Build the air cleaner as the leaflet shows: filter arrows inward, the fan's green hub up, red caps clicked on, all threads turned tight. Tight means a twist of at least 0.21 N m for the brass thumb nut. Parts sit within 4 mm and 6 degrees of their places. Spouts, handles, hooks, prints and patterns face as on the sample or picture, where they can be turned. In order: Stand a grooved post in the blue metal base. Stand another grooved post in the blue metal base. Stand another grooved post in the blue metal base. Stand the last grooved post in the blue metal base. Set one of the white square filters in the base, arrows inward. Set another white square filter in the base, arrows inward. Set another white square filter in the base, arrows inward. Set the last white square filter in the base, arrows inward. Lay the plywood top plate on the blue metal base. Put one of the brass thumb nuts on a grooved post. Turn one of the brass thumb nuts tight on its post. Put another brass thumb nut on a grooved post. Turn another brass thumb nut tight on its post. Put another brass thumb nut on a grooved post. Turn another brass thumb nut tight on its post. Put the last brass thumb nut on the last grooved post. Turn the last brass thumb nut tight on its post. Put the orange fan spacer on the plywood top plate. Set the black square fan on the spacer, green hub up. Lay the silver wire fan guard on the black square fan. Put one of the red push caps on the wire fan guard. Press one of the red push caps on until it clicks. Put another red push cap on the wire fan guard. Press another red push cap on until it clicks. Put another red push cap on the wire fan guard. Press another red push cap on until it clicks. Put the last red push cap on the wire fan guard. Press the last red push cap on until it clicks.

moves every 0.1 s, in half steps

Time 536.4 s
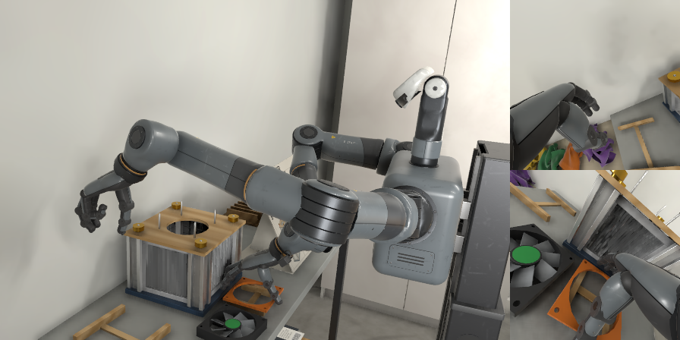C517 R509670524497600497409498542096t517471614i531621614m506622615r480622611e546585597 L430606478501600501597500477044t517483623i526423624m506423625r487460567e530571424

hold
Ri500498501m500498501
Rt500507503i499494504m500494504r501495504
Rt500511505r501491507
Rm500495503r501494505
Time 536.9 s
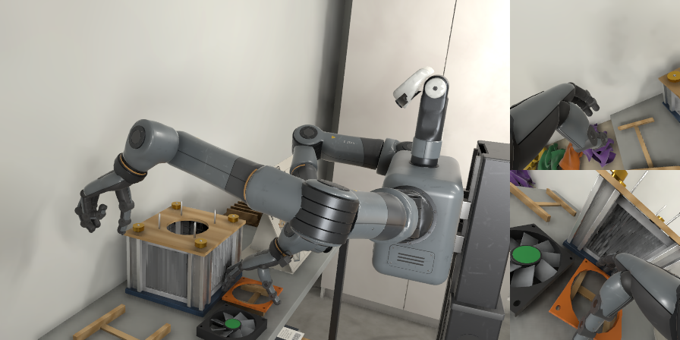C517 R509670524497600497409498541096t517477616i530616617m506617619r481616616e546585597 L430606478501600501597500477044t517483623i526423624m506423625r487460567e530571424

Rt500495497i499495503m500495503r501495503
Rt500494497i500499500m500499500r500496502
Rt500498500i500498501m500499500
Rt500504503i500497501m500499500r500499501
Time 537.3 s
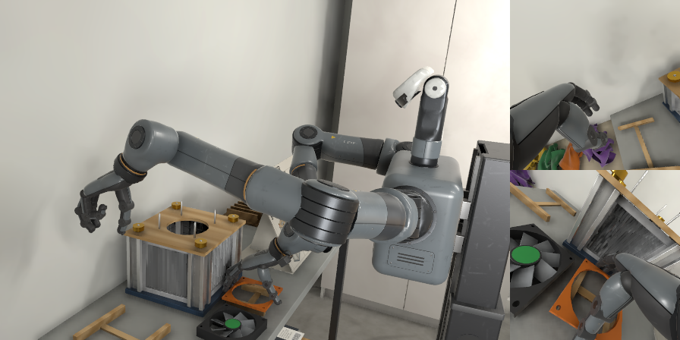C517 R508670524497600497409498542096t517473615i530614618m506614620r482612618e546585598 L430606478501600501597500477044t517483623i526423624m506423625r487460567e530571424

Rt500505503
Rt500505502i500497501r500498501
Rt500505502i500496501m500498500
Rt500506503i500495502m500498501r500497502
Rt500507503i500494503m500497501r500498501
